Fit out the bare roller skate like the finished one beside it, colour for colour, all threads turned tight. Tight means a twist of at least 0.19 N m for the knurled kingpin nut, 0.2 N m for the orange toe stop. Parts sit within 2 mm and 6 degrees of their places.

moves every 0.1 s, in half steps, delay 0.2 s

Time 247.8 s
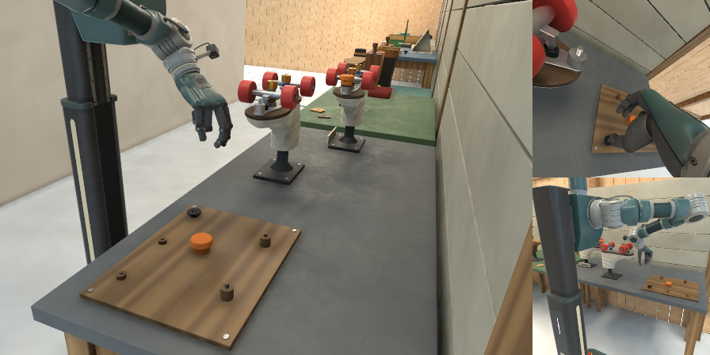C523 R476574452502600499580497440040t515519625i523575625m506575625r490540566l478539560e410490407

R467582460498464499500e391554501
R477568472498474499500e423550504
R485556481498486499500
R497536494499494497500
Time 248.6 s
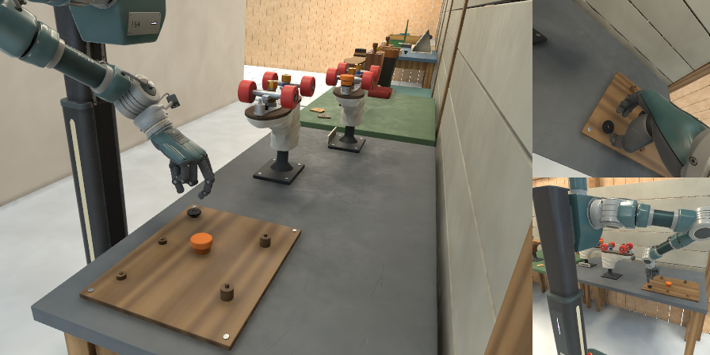C523 R468595444504600498593496464040t515519625i523575625m506575625r490540566l478539560e392501407

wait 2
R502498501
hold
R501498503
hold
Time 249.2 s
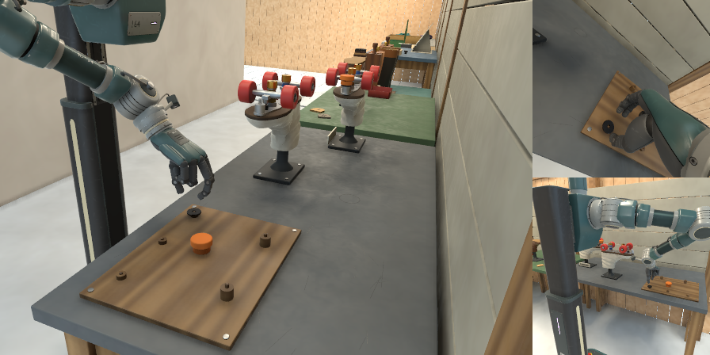C523 R469595444504600498593495464040t515519625i523575625m506575625r490540566l478539560e392501407

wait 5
R499512502
R502526501
R502536501
R502538501
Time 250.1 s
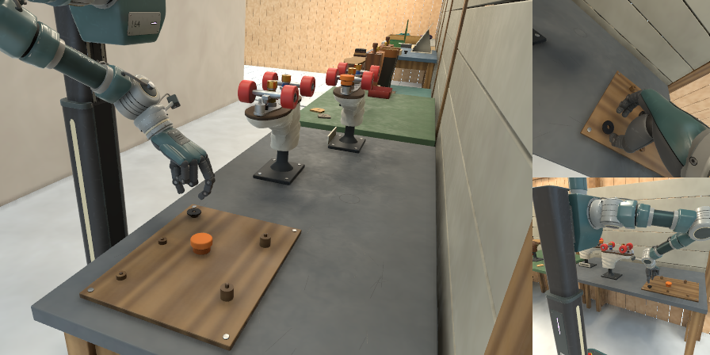C523 R469597444504600498593495464040t515519625i523575625m506575625r490540566l478539560e393502407

R499534502
R501530503
R499522502
R499514502
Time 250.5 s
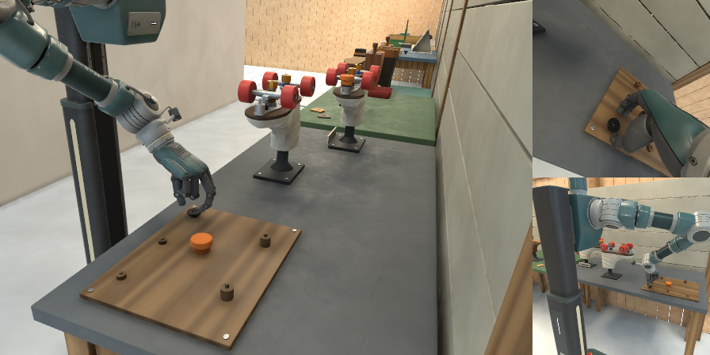C523 R469604444504600498593495464040t515519625i523575625m506575625r490540566l478539560e397506408

R499506502
hold
hold
hold
